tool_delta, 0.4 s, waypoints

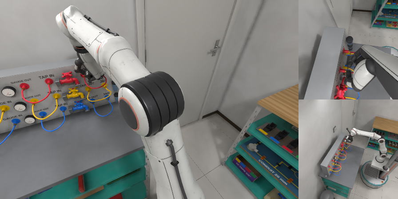R -323 350 634, -67 70 24, 74 63 23, 3, tips 20 49 153, 26 83 157, 9 63 89, -15 61 80, -32 60 73. Base. Head -23 38. Camera 594, 0 62 78, 100 0 0

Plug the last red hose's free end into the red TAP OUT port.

R457481418499500500522t502485502i498516500m500498514r500496511l501497507 B500500500 E503501
